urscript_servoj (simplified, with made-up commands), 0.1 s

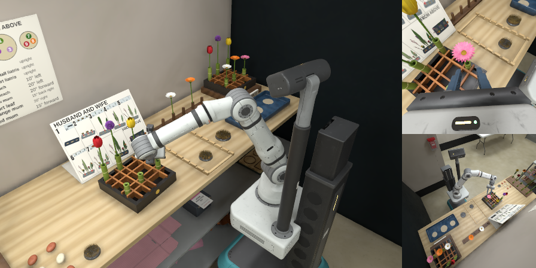R joints -60 23 88 -40 87 116, 433 362 177, 44 -52 -73, -74 -67 3, 36. Torso joints 296. Base. Camera -425 988 1034, 56 -59 -58, -74 -67 -2
servoj([-1.0489, 0.4035, 1.5377, -0.6953, 1.5183, 2.0289])
rq_move(172)
set_torso([0.296])
set_base([0.000, 0.000, 0.0000])

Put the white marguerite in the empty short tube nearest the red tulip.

servoj([-0.9650, 0.3182, 1.5098, -0.6718, 1.5272, 1.8811])
set_base([0.000, 0.000, 0.0003])
